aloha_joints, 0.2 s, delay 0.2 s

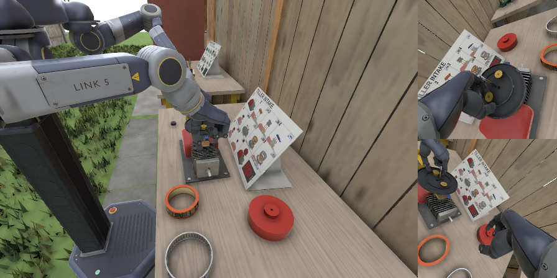R joints 81 93 -89 108 92 -53 3, 463 -290 321, 0 0 -100, 90 43 0, 22, tips 14 21 125, 16 72 125, 7 43 74, -10 41 66, -22 39 60. L joints 30 101 -119 99 67 -29 48, 499 46 220, -1 1 -100, -77 63 1, 16, tips 16 -25 124, 15 -69 125, 7 -43 69, -9 -40 61, -21 -40 55. Torso joints 635. Base. Camera 380 -688 606, 18 81 -56, 98 -20 1
[0.518, 1.767, -2.082, 1.729, 1.162, -0.513, 0.845, 0.16, 0.016, -0.025, 0.124, 0.015, -0.069, 0.125, 0.007, -0.043, 0.069, -0.009, -0.040, 0.061, -0.021, -0.040, 0.055, 1.409, 1.626, -1.554, 1.892, 1.600, -0.925, 0.049, 0.23, 0.014, 0.021, 0.125, 0.016, 0.072, 0.125, 0.007, 0.043, 0.074, -0.010, 0.041, 0.066, -0.022, 0.039, 0.060, 0.635, 0.000, 0.000, 0.000]

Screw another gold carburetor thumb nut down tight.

[0.367, 1.628, -1.935, 1.760, 0.863, -1.192, 1.678, 0.17, 0.015, -0.024, 0.124, 0.015, -0.069, 0.125, 0.006, -0.043, 0.072, -0.009, -0.040, 0.063, -0.021, -0.040, 0.057, 1.409, 1.627, -1.552, 1.890, 1.604, -0.927, 0.047, 0.23, 0.014, 0.021, 0.125, 0.015, 0.073, 0.125, 0.007, 0.043, 0.074, -0.010, 0.041, 0.066, -0.022, 0.039, 0.060, 0.633, 0.000, 0.000, 0.000]
